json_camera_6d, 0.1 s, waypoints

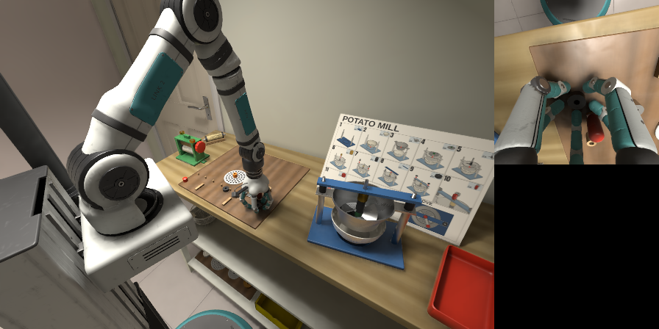R 42 159 879, 10 82 56, 18 -56 80, 43, tips 0 -30 147, 28 -9 147, 17 24 147, -17 24 146, -28 -9 147. Base. Camera 1650, -10 -82 -56
{"arm": {"position": [0.042, 0.159, 0.879], "rotation": [-0.978, -0.022, 0.210, 0.185, -0.565, 0.804], "gripper": 0.043, "thumb": [0.000, -0.030, 0.147], "index": [0.028, -0.009, 0.147], "middle": [0.017, 0.024, 0.147], "ring": [-0.017, 0.024, 0.146], "little": [-0.028, -0.009, 0.147]}, "base": [0.000, 0.000, 0.000]}

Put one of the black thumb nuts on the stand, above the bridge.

{"arm": {"position": [0.042, 0.159, 0.880], "rotation": [-0.975, -0.033, 0.218, 0.198, -0.569, 0.798], "gripper": 0.029, "thumb": [0.000, -0.022, 0.147], "index": [0.022, -0.007, 0.147], "middle": [0.014, 0.019, 0.147], "ring": [-0.013, 0.017, 0.146], "little": [-0.022, -0.007, 0.147]}, "base": [0.001, 0.000, 0.001]}
